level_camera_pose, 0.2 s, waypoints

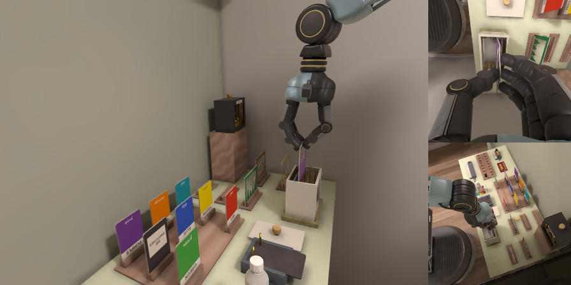R 229 172 599, -7 100 4, -87 -8 49, 0, tips 0 -11 175, 30 9 177, 0 10 178, -30 9 177. Base. Camera 386, -2 27 96, 100 6 0
R557543400493600504413492549000t500500500i500500500m500500500r500500500 B500500500

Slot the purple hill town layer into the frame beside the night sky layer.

R557546400t500504498i500500501m500496499 B499500500
